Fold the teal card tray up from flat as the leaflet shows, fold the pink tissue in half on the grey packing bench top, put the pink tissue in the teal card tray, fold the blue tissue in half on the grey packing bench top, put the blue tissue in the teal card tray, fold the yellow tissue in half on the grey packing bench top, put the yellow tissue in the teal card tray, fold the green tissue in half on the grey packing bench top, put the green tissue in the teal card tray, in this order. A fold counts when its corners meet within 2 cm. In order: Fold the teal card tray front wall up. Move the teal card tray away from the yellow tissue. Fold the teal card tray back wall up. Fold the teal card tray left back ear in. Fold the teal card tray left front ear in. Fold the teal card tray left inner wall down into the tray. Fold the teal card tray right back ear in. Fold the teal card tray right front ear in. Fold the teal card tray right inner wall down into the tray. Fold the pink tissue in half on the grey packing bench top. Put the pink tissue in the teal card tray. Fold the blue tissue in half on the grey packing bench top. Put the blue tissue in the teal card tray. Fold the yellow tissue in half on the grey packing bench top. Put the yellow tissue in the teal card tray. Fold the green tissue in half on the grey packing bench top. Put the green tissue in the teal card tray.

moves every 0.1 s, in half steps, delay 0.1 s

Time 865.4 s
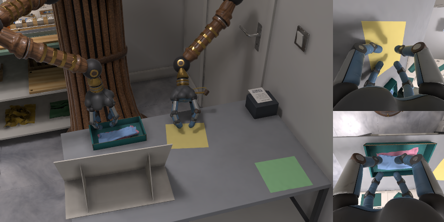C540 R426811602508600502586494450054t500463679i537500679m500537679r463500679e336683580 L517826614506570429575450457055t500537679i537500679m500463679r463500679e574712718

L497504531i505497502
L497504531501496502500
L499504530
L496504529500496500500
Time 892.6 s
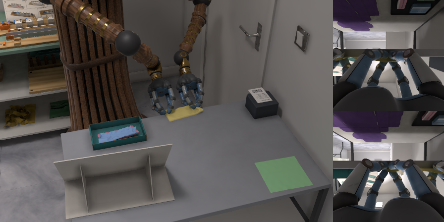C540 R494833645524550417578439485013t500484677i513500675m500517676r484501676e454728631 L531833655523550416559561553008t500513677i513500676m500486677r486499677e544755804

R497496502t500502499i497500499m500497499r503500499 L497494502i497500499r505501498e497502502
R497496502t500500502i503500503m500503503r497500503 Li499500500m500502500r503501499e493502505
R497494502t500501503i502500504m500501504r498500504 L497494502
Rt500501502i501500503m500500503r499500503
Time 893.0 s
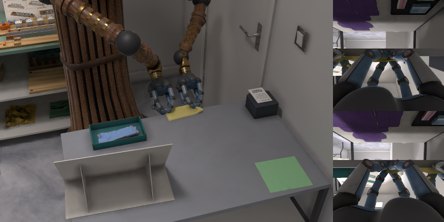C540 R494833645524550417578439485010t500486677i513500676m500516676r486500676e454728631 L531832656523550416559561553008t500513677i513500677m500486677r487500678e544755805

R498498501m500496500r503500501 L499496503
R498498501t500503498i497500498m500496497r504500498
Rt500506497i492500496m500492496r508500496 Li498499499
Rt500509496i489500494m500490494r511500494
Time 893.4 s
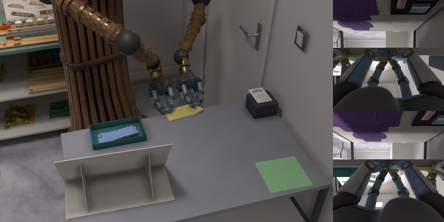C540 R494832646524550417578439485008t500487679i514500678m500514678r486500679e454728631 L531832656523550416559561553008t500513677i513501677m500486677r487500678e544754805

hold
hold
Rt500505497i492501496m502492496r508498495
Ri493501496m502494497r507498496
Rt500504498i494501497m502495498r505498497
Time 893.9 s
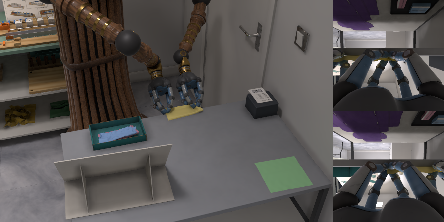C540 R494832646524550417578439485003t500490678i512499677m498512677r487502678e454728631 L531832656523550416559561553008t500513677i513501677m500486677r487500678e543755805

R497498502t500503498i495500497
R498496504i495500498m502496498r504498498 Le495504503
Rt500503498i496500498 L497498502
Ri495501498
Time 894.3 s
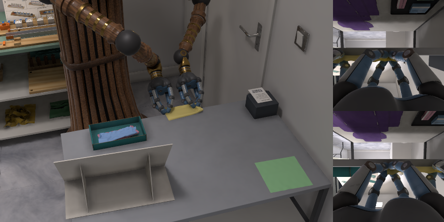C540 R494832646524550417578439485004t500489678i512499678m499513678r487502678e454728631 L531832656523550416559561553008t500513677i513501677m500486677r487500678e543755806

L498498501
Rt500504498i495501497
hold
hold
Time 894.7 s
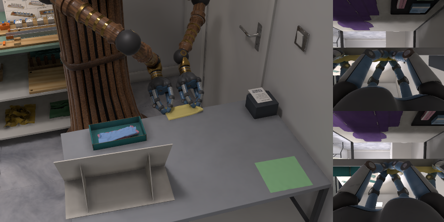C540 R494832646524550417578439485005t500489678i512499678m499513678r487502678e454728631 L531832656523550416559561553008t500513677i513501677m500486677r487500678e543755806

hold
hold
hold
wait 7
R497486499506500501500 L498486501506500501500e539472478
